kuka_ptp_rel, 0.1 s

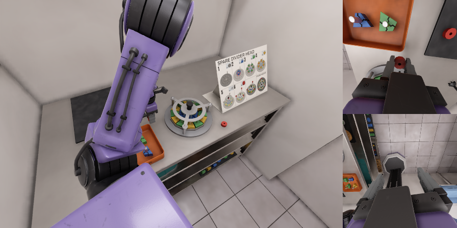R joints 151 45 65 107 -3 -123 99, 388 -170 385, 0 0 -100, 0 -100 0, 94. L joints 148 2 -48 128 52 -41 99, 299 482 95, 0 1 -100, 20 98 1, 29. Torso joints 734. Base. Head 52 48. Camera 99 62 629, 41 53 -74, 79 -62 0

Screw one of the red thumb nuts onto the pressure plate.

L: PTP_REL {A1 0.27, A2 -3.36, A3 2.67, A4 -0.05, A5 1.29, A6 -1.41, A7 5.45}
L: GRIP(19.4)
